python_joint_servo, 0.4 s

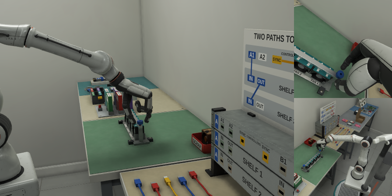R joints 11 -1 116 -8 30 -6, 618 -89 109, 4 0 -100, 98 -21 4, 18, tips 21 39 176, 21 95 178, 10 60 98, -14 58 89, -30 55 80. Torso joints 407. Base. Camera 120 -1239 530, 41 88 -25, 90 -43 -4
arm.servo_j([0.196, -0.025, 2.024, -0.142, 0.527, -0.113])
arm.gripper.move(0.018)
arm.move_thumb(0.021, 0.039, 0.176)
arm.move_index(0.021, 0.095, 0.178)
arm.move_middle(0.010, 0.060, 0.098)
arm.move_ring(-0.014, 0.058, 0.089)
arm.move_little(-0.030, 0.055, 0.080)
torso.move(0.407)
base.move(0.000, 0.000, 0.000)

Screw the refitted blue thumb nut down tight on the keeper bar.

arm.servo_j([0.195, -0.017, 2.036, -0.138, 0.505, -0.104])
arm.move_thumb(0.021, 0.038, 0.176)
arm.move_middle(0.009, 0.062, 0.105)
arm.move_ring(-0.014, 0.057, 0.093)
arm.move_little(-0.030, 0.055, 0.085)
